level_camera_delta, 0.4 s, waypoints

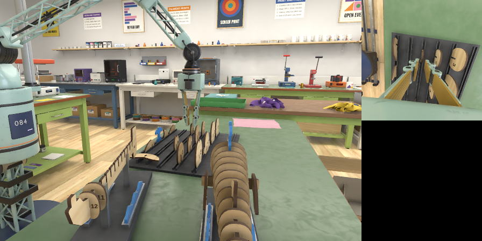R 52 275 1215, 0 100 0, 95 0 -30, 22. Camera 363, 0 22 98, 100 0 0

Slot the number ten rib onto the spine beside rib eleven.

R500513499500500500478
